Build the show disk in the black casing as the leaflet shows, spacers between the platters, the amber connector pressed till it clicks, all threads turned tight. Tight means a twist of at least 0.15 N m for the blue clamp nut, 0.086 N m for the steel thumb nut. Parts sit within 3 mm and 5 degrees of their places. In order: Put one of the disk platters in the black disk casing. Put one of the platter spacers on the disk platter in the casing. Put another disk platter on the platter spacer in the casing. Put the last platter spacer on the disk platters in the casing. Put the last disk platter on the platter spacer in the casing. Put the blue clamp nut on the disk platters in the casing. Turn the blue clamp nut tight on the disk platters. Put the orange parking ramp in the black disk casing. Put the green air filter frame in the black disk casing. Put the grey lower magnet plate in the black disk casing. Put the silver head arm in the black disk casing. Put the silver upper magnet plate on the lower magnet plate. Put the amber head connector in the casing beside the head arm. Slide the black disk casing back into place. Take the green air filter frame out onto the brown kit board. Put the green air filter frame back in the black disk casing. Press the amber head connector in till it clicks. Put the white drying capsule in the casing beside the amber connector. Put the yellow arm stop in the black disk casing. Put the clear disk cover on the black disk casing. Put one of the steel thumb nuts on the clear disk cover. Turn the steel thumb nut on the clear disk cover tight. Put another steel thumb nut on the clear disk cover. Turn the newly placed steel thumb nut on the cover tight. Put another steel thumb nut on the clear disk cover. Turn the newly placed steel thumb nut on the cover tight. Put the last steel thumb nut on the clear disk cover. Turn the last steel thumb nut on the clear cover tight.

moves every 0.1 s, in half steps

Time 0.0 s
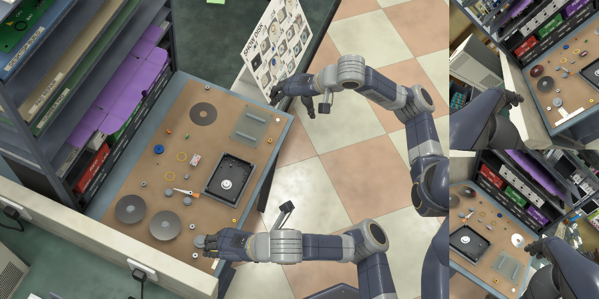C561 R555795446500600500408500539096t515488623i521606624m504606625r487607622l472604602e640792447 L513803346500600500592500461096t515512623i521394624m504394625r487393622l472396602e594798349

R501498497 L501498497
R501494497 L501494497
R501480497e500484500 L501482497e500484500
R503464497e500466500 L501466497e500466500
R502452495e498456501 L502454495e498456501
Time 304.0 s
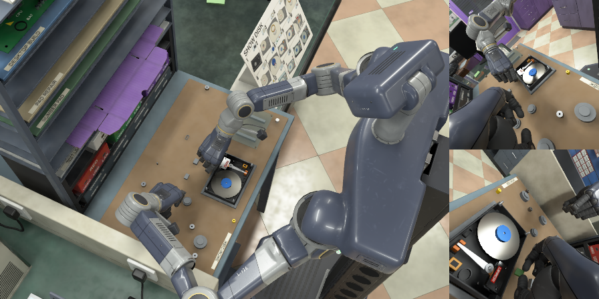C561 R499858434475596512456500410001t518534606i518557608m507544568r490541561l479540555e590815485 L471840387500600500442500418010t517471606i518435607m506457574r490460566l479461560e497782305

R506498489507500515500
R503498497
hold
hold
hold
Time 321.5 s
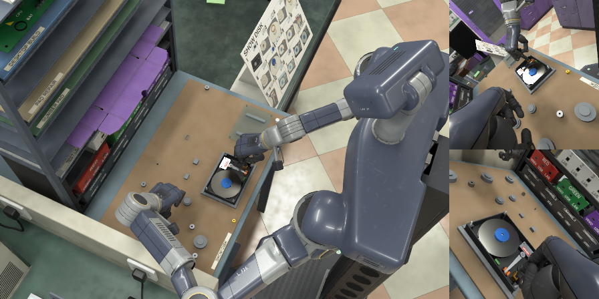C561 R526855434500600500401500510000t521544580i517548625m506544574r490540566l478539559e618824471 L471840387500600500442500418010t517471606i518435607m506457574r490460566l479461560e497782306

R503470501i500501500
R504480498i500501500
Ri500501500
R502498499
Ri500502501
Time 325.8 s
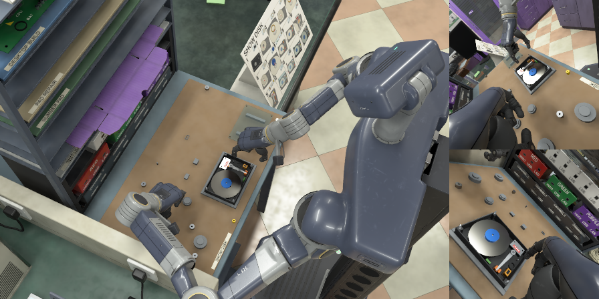C561 R528851436500600501402500519047t515505622i515591626m506544574r490540566l479539559e607813489 L471840387500600500442500418010t517471606i518435607m506457574r490460566l479461560e497781305

R520504528500524500500t500511485i500489485
R524500533500528500500t501511488i501490484
R528500536501530497500t501512493i501491490
R528500538501532497500i501490496
R527500538500534500500i501491499
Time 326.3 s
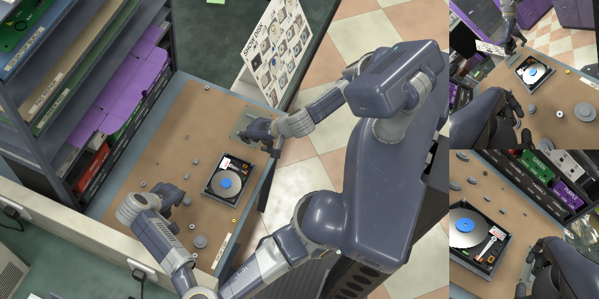C561 R534851446501600500410501544021t517523607i516574608m506544574r490540566l479539559e614813488 L471840387500600500442500418010t517471606i518435607m506457574r490460566l479461560e497781305

R527500540502534499500t501506500
R529500539502534499500i501495500
R529500539502534499500t499496499i500498499m500500499r500500499
R527498540502534499500t499495500i500499500m499500500r501500500
R527498538501534497500t500501500i500499500m500500501
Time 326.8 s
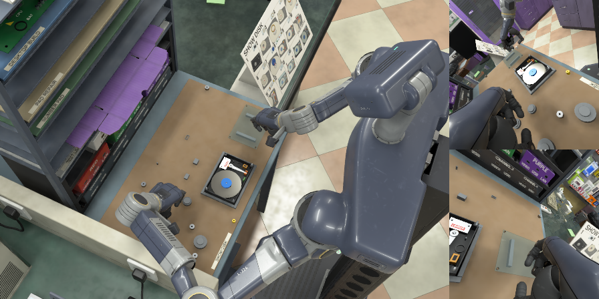C561 R541851457501600501430500571016t516524606i517566607m506544574r490540566l479539559e621813486 L471840387500600500442500418010t517471606i518435607m506457574r490460566l479461560e497781306

R528500538501534497500t501503500m500500501
R529500539502534499500t501504500r499500500
R527500540500532500500t500501499i500497499m500500499
R527500538500532500500t500499500i500499500
R528500538502532499500t500500499i500499500
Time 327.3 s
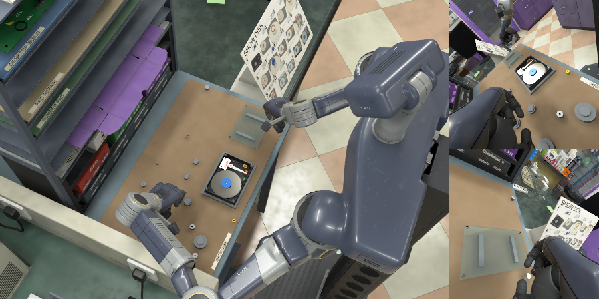C561 R549851469502600500458501591012t517527606i518565607m506543574r490540566l479539559e627814482 L471840387500600500442500418010t517471606i518435607m506457574r490460566l479461560e497781306

R526500537502532499500t500500501i500501500m500500501
R522504529502526499500t500501500i500499500m500500501e503496503
R518508525502522499500t500503499i500496499m500500498r500500498l500500498e498490514
R515508524500520500500t500501500i500500501m500501500r501500500l500500501e501494506
R516508519499516498500i500501500l500500501
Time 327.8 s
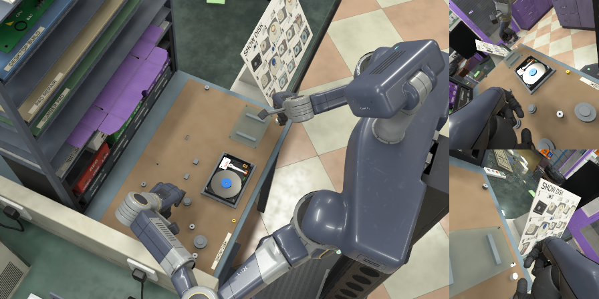C561 R554853477503600500480500598010t517529606i518564608m506544573r490540565l478539559e629813482 L471840387500600500442500418010t517471606i518435607m506457574r490460566l479461560e497781306

R512512512501510497500m500500501r500500501
R506516504500504500500i500501500m500500501
R502516499e499494507
R502514499e494492511
Re496496506
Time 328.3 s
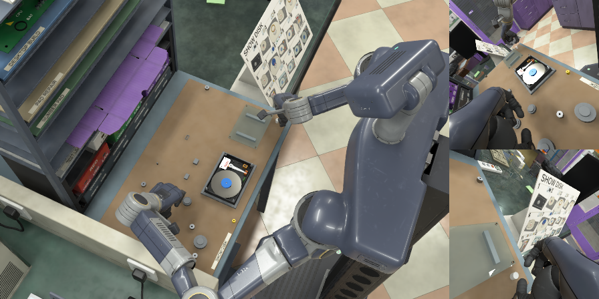C561 R555857478504600500483500599011t517529606i518565608m506544574r490540566l478539560e629812483 L471840387500600500442500418010t517471606i518435607m506457574r490460566l479461560e497781306

hold
hold
R502514499
R500526500
R500526500
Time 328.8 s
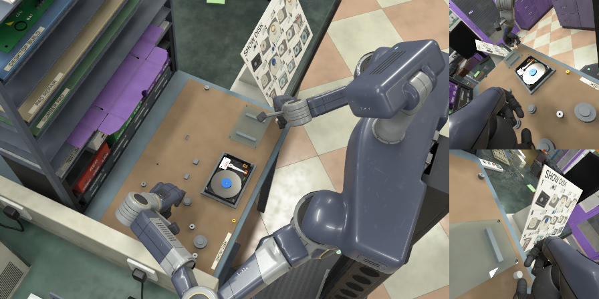C561 R555861478504600500483500599011t517529606i518565608m506544574r490540566l478539560e629811483 L471840387500600500442500418010t517471606i518435607m506457574r490460566l479461560e497781306

R500520500
R502512499
hold
hold
Rt500504500i500496500
Rt500505500i500495500
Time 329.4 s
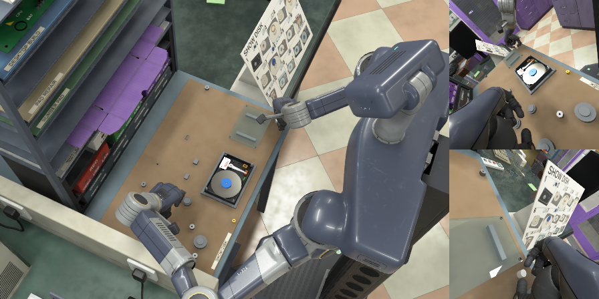C561 R555863478503600500483500599011t517529606i518565608m506544574r490540566l478539560e630812483 L471840387500600500442500418010t517471606i518435607m506457574r490460566l479461560e497781306

Ri500495500
Ri501495500
Ri501495500
Rt501501500i501495500
Rt500503500i500495500
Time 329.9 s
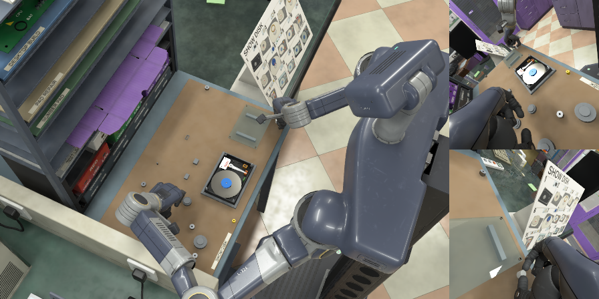C561 R555863478503600500483500599002t517534607i519557608m506544574r490540566l478539560e630812483 L471840387500600500442500418010t517471606i518435607m506457574r490460566l479461560e497781306

Rt500500499i500499499
Rt500502498i500497497m500500497r500500498l501500498
Rt501503498i501497497r500500497
Rt501504499i501496499m500500497l501500497
Rm500500497r500500497l501500497
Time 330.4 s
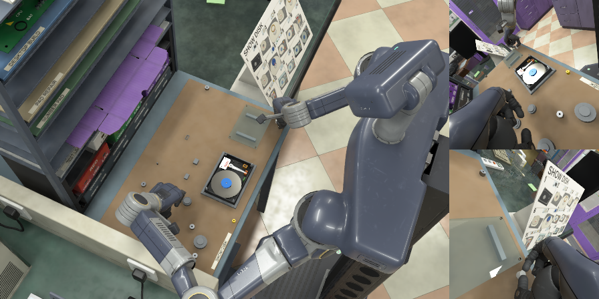C561 R555863478503600500483500599001t517534606i519556608m506544572r490540564l479539558e630812483 L471840387500600500442500418010t517471606i518435607m506457574r490460566l479461560e497781306

Rm500500497r500500497
Ri500496498m500500497r500500497l500500498
Rm500500497r500500497l500500498
hold
R502494499m500500497r500501498l500501498
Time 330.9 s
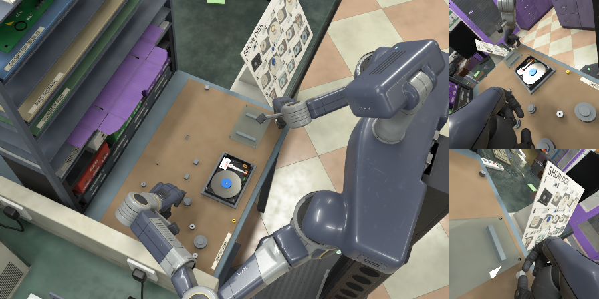C561 R555862478503600500483500599001t517534606i519556608m507544567r490540559l479539554e630812483 L471840387500600500442500418010t517471606i518435607m506457574r490460566l479461560e497781306

R502484499
R502470499
R497460495502498499500t500504498r500501499l500501499
R481456473503486497500
R461462450504472494500
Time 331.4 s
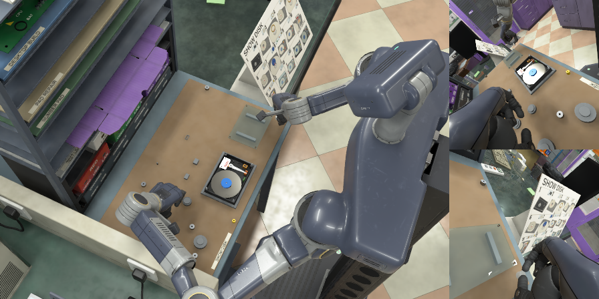C561 R553854475504600501479500598001t517534607i519556608m507544565r490541558l478541552e626813483 L472840387500600500442500418010t517471606i518435607m506457574r490460566l479461560e497781306

R443478429503460492500
R432494415505452491500
R429500409504450489500
R429500409504450489500e408528468
R430500411505450491500e412518468
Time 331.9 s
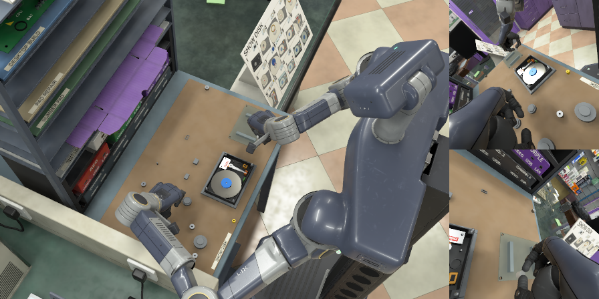C561 R535851453512599509439501580001t517534607i519556608m507544565r490541558l478541552e602822477 L471840387500600500442500418010t517471606i518435607m506457574r490460566l479461560e497781306

R435502416504452494500e420510469
R445506428504458494500
R457512445502468495500
R475524470499482498500
R491530491
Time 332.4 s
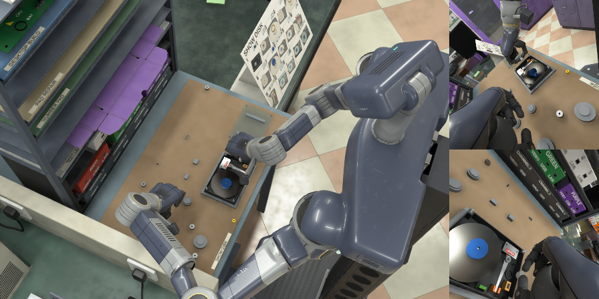C561 R522855436515597516417504555001t517534607i519556608m507544565r490541558l478541552e586823471 L471840387500600500442500418010t517471606i518435607m506457574r490460566l479461560e497781305

R500520500499498503500
hold
hold
hold
R501506502499502498500
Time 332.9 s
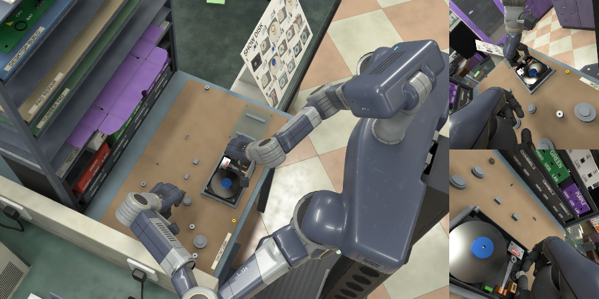C561 R521857436514598516416503554001t517534607i519556608m507544565r490541558l478541552e587824471 L471840387500600500442500418010t517471606i518435607m506457574r490460566l479461560e497781305

R500510504496502495500
R502510504
R501508502499500498500
R503504501
hold
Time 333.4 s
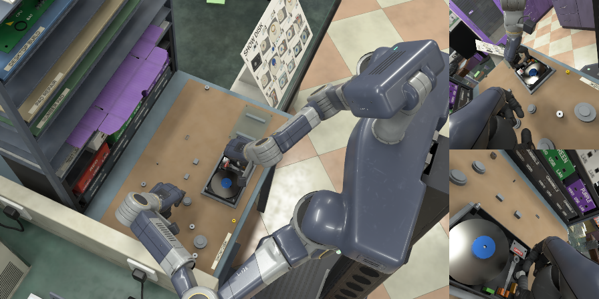C561 R521860436517597514417507555001t517534607i519556608m507544565r490541558l478541552e588824471 L471840387500600500442500418010t517471606i518435607m506457574r490460566l479461560e497781305

R503502501
R502504499
hold
hold
R502500499
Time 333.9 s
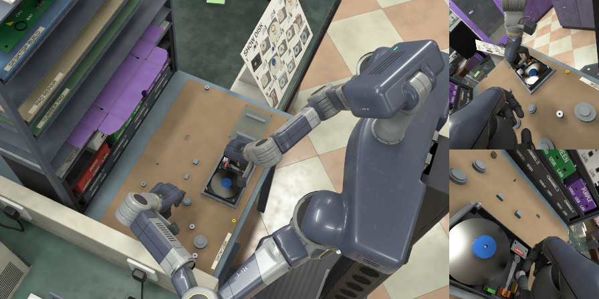C561 R521860436517597514417507555001t517534607i519556608m507544565r490541558l478541552e588824471 L471840387500600500442500418010t517471606i518435607m506457574r490460566l479461560e497781305

R501500497
hold
R500498500
hold
R503500501
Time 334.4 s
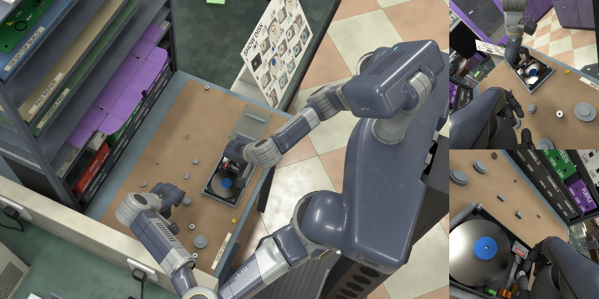C561 R521860436517597514417507555001t517534607i519556608m507544565r490541558l478541552e587824470 L471840387500600500442500418010t517471606i518435607m506457574r490460566l479461560e497781305

hold
hold
R503500501
hold
hold
R503500501
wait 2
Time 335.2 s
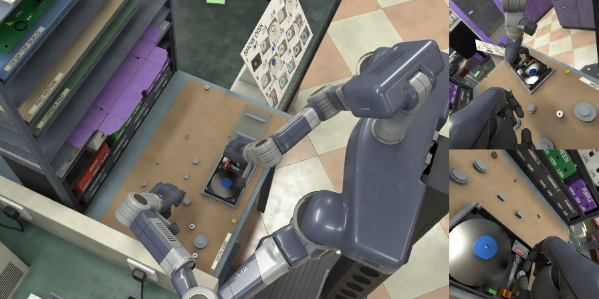C561 R521861436517597514417506555001t517534607i519556608m507544565r490541558l478541552e588824470 L471840387500600500442500418010t517471606i518435607m506457574r490460566l479461560e497781305

R504500498t500503498i501497498r500501500
Rt500501499i500499499
R504500500t500499500i500501500r500499500
R504498500t500497500i500502500r500499500
Rt500496501i499504500
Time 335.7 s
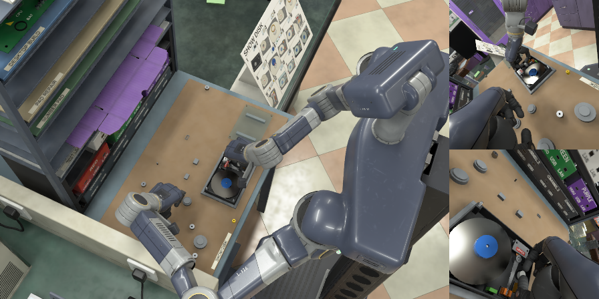C561 R521861436517597514417507555001t517534606i519556608m507544565r491541558l478541552e588824470 L471840387500600500442500418010t517471606i518435607m506457574r490460566l479461560e497781305

Rt500498500i499505500m500500503r500500502l500499502
R502492499m500500506r500498503l500499504
R503484501t500501500m500500506r500499506l500499503
R503472501t500501500i500501500m500500506
R503464501m500499503l500500502
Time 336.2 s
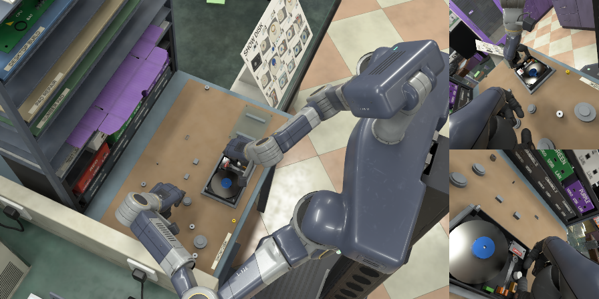C561 R521857436517598514417506555006t517531607i518562608m507544572r491540563l478540556e587824470 L471840387500600500442500418010t517471606i518435607m506457574r490460566l479461560e497781305

R504462498m500500502r500500502l500500503e480492505
R503466501m500500501r500500502l500500502e480490505
R503480501l501499502e488494503
Rl501499502
hold
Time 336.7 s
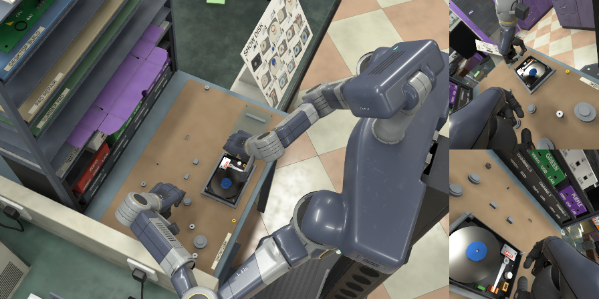C561 R521851436517597514417506555006t517532607i518562608m507543574r491540566l479539559e583822471 L471840387500600500442500418010t517471606i518435607m506457574r490460566l479461560e497781305

hold
R499498478501496502500t500498500i500502500
R496498453499492503500
R495500427499486503500
R493502409500482504500
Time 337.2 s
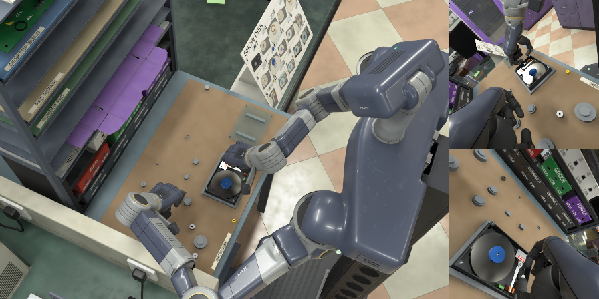C561 R520851424514598515412505548008t517530607i518564608m507543574r491540566l479539560e578823467 L471840387500600500442500418010t517471606i518435607m506457574r490460566l479461560e497781305

R492500396500480504500e440492455
R492500391498480505500e435488451
R492500391498480505500e440486446
R492502398498480505500e450484444
R496508414498484505500e463486453
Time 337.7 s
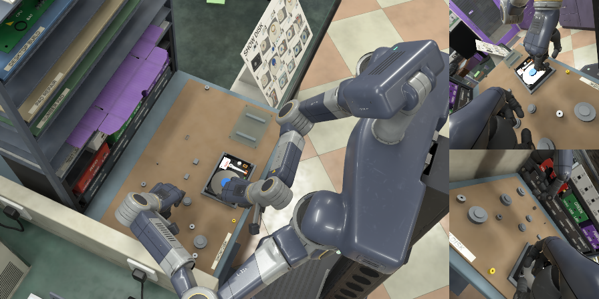C561 R517851395507598517405501531009t517530607i518564608m507543574r491540566l479539560e562819452 L471840387500600500442500418010t517471606i518435607m506457574r490460566l479461560e497781305

R497514435498488505500
R499524465
R500530491498498501500
R503520501
R503506501
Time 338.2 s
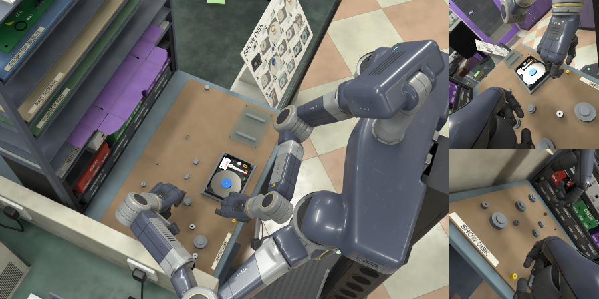C561 R516857388505598517404500527009t517530607i518564608m507543574r491540566l479539560e560819447 L471840387500600500442500418010t517471606i518435607m506457574r490460566l479461560e497781306

hold
hold
R504512500
R505526502
R505528502
R503520501
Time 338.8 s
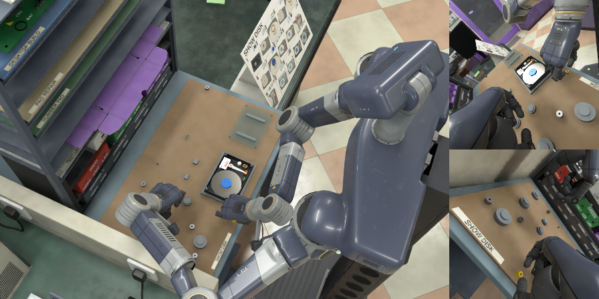C561 R517862388505598517404500527009t517530607i518564608m507543574r491540566l479539560e562821447 L471840387500600500442500418010t517471606i518435607m506457574r490460566l479461560e497781305

R503510501
hold
hold
Rt500504500i500495500
Rt500505500
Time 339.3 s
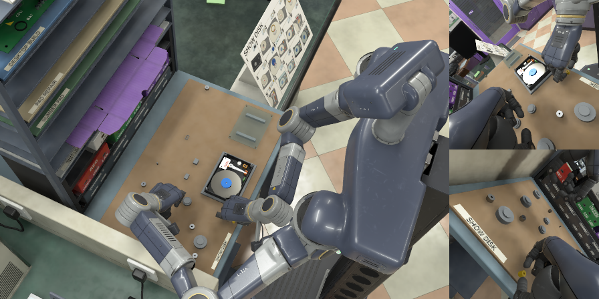C561 R517863388505598517404500527008t517531607i518563608m507543574r491540566l479539560e563821447 L471840387500600500442500418010t517471606i518435607m506457574r490460566l479461560e497781305

Ri500495500
Ri501494500
Rt500501500
Rt500501500i501494500
Rt500499499i500499499
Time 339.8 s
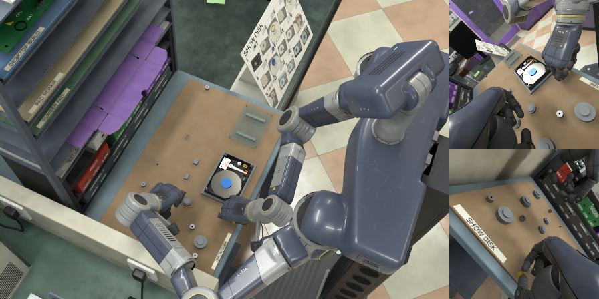C561 R517863388505598517404500527000t517535607i519555609m507543574r491540566l479539560e563821447 L471840387500600500442500418010t517471606i518435607m506457574r490460566l479461560e497781305

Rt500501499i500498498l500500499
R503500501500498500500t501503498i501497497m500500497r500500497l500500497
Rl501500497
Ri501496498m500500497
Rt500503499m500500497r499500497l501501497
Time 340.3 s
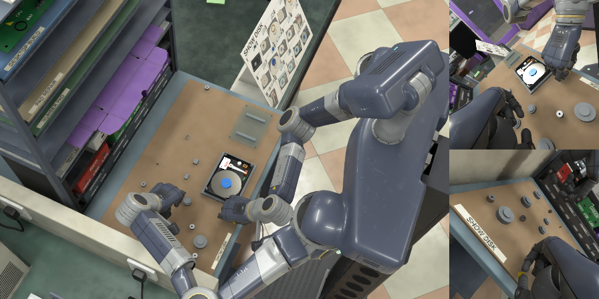C561 R517863388505598517404500526000t518535606i519555608m507543571r491540563l479539557e563821447 L471840387500600500442500418010t517471606i518435607m506457574r490460566l479461560e497781306

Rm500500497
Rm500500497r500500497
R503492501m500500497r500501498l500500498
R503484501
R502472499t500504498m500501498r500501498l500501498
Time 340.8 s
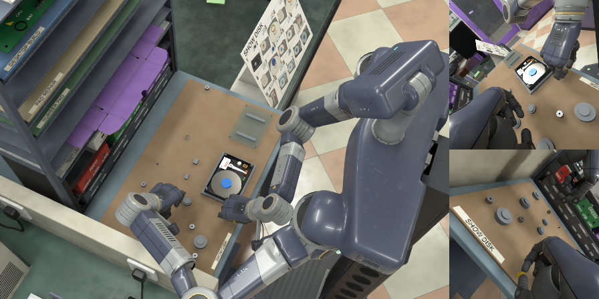C561 R517861388505598517404500526000t518535606i519554608m507544566r490541559l479540553e562821447 L471840387500600500442500418010t517471606i518435607m506457574r490460566l479461560e497781305

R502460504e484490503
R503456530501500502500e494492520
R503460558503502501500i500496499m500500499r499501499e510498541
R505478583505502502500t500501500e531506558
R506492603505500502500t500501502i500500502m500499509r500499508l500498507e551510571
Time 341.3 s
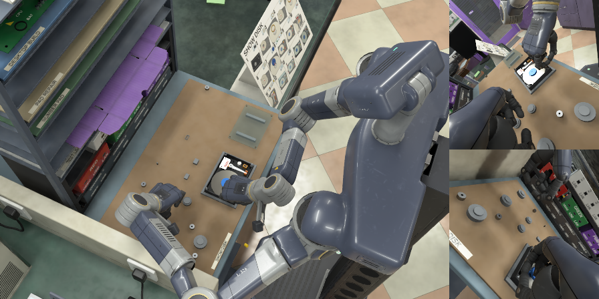C561 R517852402503598519404498527000t518538605i519551607m507544565r490541558l479541552e564820455 L471840387500600500442500418010t517471606i518435607m506457574r490460566l479461560e497781306

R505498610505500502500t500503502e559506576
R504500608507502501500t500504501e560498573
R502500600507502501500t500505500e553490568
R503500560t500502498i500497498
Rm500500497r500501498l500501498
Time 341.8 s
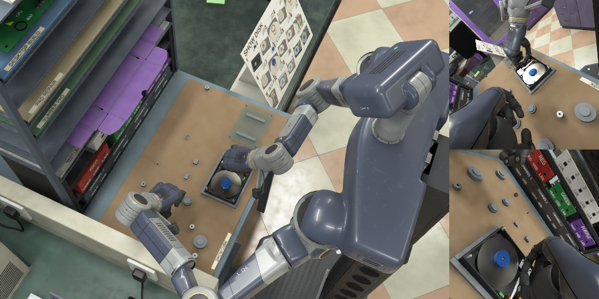C561 R517852425503597523404496527000t517540607i519552608m507543574r490540566l479539559e579820473 L471840387500600500442500418010t517471606i518435607m506457574r490460566l479461560e497781305

R502498499r500500497l501501498
R502500499500500500500t501502499m500500497l501500497
R503498501m500500498r500500498l500500498
R503484501t501499500i500502500m499500500r499500500l500500499
R503472501t500494501i499509500m499500502r500500502l500500502
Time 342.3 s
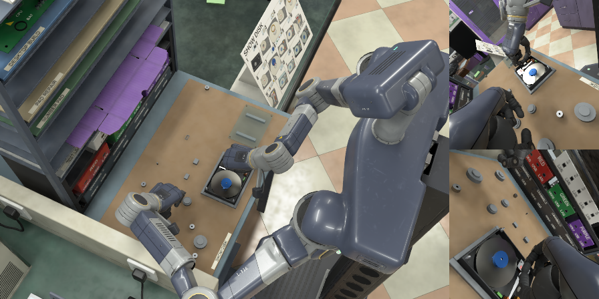C561 R517850425503597523404496527000t518539606i519552608m506543571r490540563l479539556e578819473 L471840387500600500442500418010t517471606i518435607m506457574r490460566l479461560e497781305

R504472500t500491501i499512500m500499503l500499503
R503478501t500491501i499510500m500500502r500500502l500500502
R503488501t500495500m500500502r500500502l500500502
Ri499502500
hold
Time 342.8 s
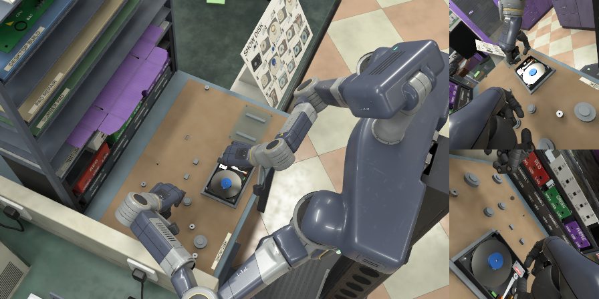C561 R517846425503597523404496527008t518530607i518564608m506543574r490540566l478539560e577819473 L471840387500600500442500418010t517471606i518435607m506457574r490460566l479461560e497781305

hold
hold
hold
hold
R509500481492500502500 L493478499505496502500
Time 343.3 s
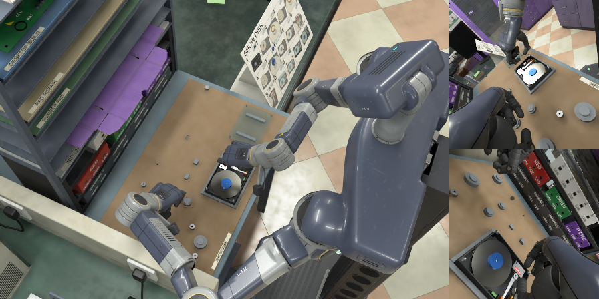C561 R517846425503597523404496527009t518530607i518564608m506543574r490540566l478539560e577819473 L471840387500600500442500418010t517471606i518435607m506457574r490460566l479461560e497781305

R518500459484500503500 L484452499511492506500
R528500441478498506500 L475430498517486508500
R532502430474498505500e519518480 L470418496519484509500e512482473
R533504428471500504500e521518479 L465410496522484510500e510478473
R534506429471500504500e523518478 L463408497523482511500e511484477
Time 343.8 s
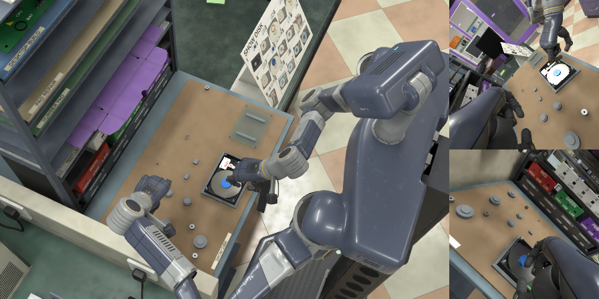C561 R524847406498600499404499527009t518530607i518564608m506543574r490540566l478539560e581824467 L462818387491598518454511412010t517471606i518435607m506457574r490460566l479461560e500778299

R536506430472498506500 L465410496523482511500e512488479
R541510431476498505500 L469410495522484510500e511488482
R544512433478500506500 L475406489520486510500e513488481
R547516434480502505500 L482406484521486512500e518488476
R548522438484502503500 L485406478521486512500e520488476
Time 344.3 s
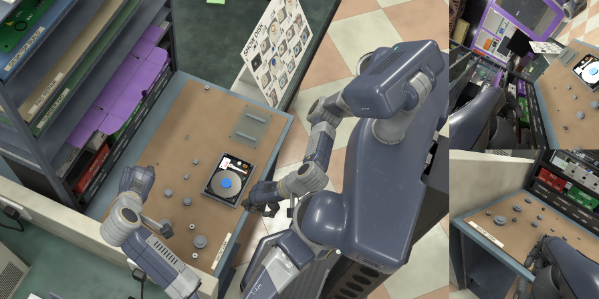C561 R535851386494597478404500528009t518530607i518564608m506543574r490540566l478539560e587827462 L454793384477591535465526410010t517471606i518435607m506457574r490460566l479461560e504774292

R550530442486500504500 L488406475519486513500e521488475
R544544451486500504500 L491406476519488513500e519488478
R536560464488502503500 L491406476519488513500e518490481
R524572480492502502500 L493406475519488513500e517492484
R513578494494500501500 L498408472519488513500e518492483
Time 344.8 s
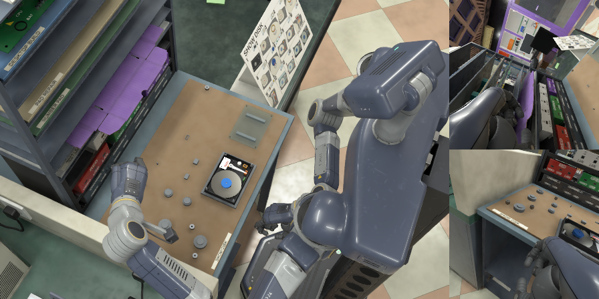C561 R544864376491595469404500528009t518530607i518564608m506543574r490540566l478539560e587828461 L450769377463581546471537412010t517471606i518435607m506457574r490460566l479461560e510771286

R505580502495500503500 L508408470517490514500e520494482
R504582505496502502500 L517410466517490514500e524494480
R504582505496502500500 L523412463518490516500e528494478
R504582505496500500500 L524412462518492516500e528492478
R503580505496500502500 L524412462516492517500
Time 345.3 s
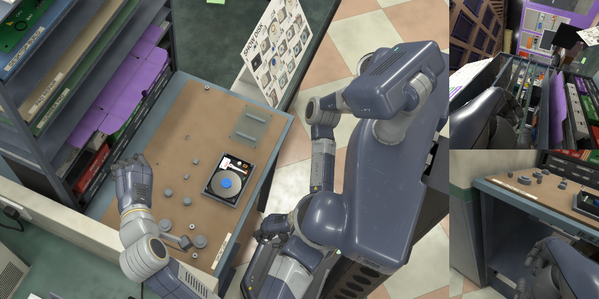C561 R545887376490593465404500529009t518530607i518564608m506543574r490540566l478539560e585827463 L453744368447566554474548416010t517471606i518435607m506457574r490460566l479461560e517768281

R502576504495500503500 L525412464516492515500
R502560504 L530414464516492515500e522492485
R503542503498500501500 L536418464516492517500e527494483
R503522503 L547420463516494519500e526498486
L556424463513494518500e528500485
